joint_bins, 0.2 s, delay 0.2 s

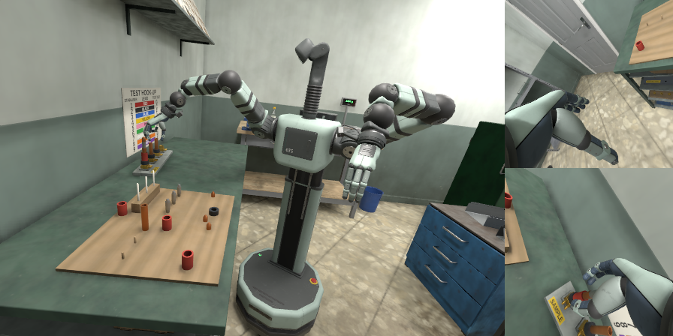R joints 131 7 -81 97 -59 -3 14, 425 -569 187, 0 0 -100, 81 -58 0, 37, tips 13 15 104, 20 64 105, 6 64 105, -9 34 55. L joints 152 49 50 110 65 -8 -33, 505 266 242, 0 0 -100, -100 0 0, 81, tips 13 10 103, 18 -89 104, 3 -89 105, -11 -90 102. Torso joints 705. Base. Camera 1087 291 455, -83 -44 -34, -50 86 11

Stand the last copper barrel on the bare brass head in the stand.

122 109 141 126 137 128 147 119 128 128 128 128 128 128 128 128 128 128 128 128 128 128 128 128 128 128 128 255 128 128 128 128 128 128 128 128 128 128 128 128 128 128 128 128
